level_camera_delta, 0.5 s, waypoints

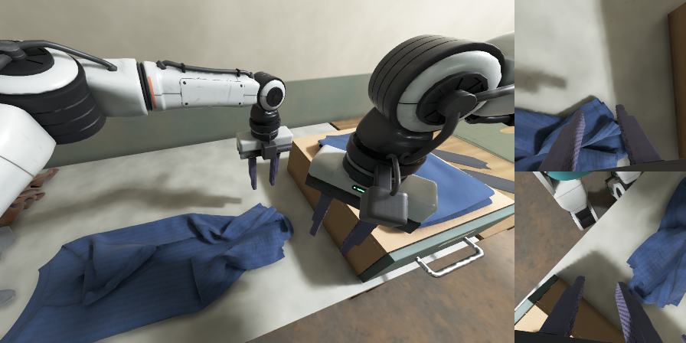R 135 302 149, 0 100 0, -80 0 60, 46. L 18 374 353, 0 100 0, 96 0 28, 46. Base. Head 0 43. Camera 1289, 0 68 73, 100 0 0

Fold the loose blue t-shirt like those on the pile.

R450568522500433501500 L493526496500500500500 B500500500 E499500
